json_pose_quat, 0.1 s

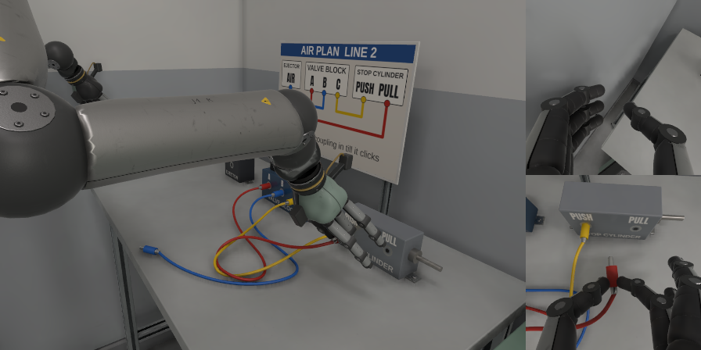R 419 -592 102, 52 -18 -84, -27 -96 4, 7, tips 0 -14 144, 23 77 146, 0 11 145, -23 77 146. L 578 274 213, 63 11 -77, 16 -99 -1, 24, tips 0 22 145, 23 -20 147, 0 -20 147, -23 -20 147. Base. Camera -153 -786 431, 80 50 -34, 53 -85 2
{"right": {"position": [0.419, -0.592, 0.102], "rotation": [0.058, 0.950, -0.127, 0.280], "gripper": 0.007, "thumb": [0.000, -0.014, 0.144], "index": [0.023, 0.077, 0.146], "middle": [0.000, 0.011, 0.145], "ring": [-0.023, 0.077, 0.146]}, "left": {"position": [0.578, 0.274, 0.213], "rotation": [0.031, -0.937, -0.074, -0.340], "gripper": 0.024, "thumb": [0.000, 0.022, 0.145], "index": [0.023, -0.020, 0.147], "middle": [0.000, -0.020, 0.147], "ring": [-0.023, -0.020, 0.147]}, "base": [0.000, 0.000, 0.000]}

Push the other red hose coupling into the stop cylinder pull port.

{"right": {"position": [0.421, -0.625, 0.079], "rotation": [0.083, 0.938, -0.189, 0.277], "gripper": 0.000, "thumb": [0.000, 0.016, 0.126], "index": [0.023, 0.076, 0.146], "middle": [0.000, -0.031, 0.115]}, "left": {"gripper": 0.025, "thumb": [0.000, 0.023, 0.145]}}
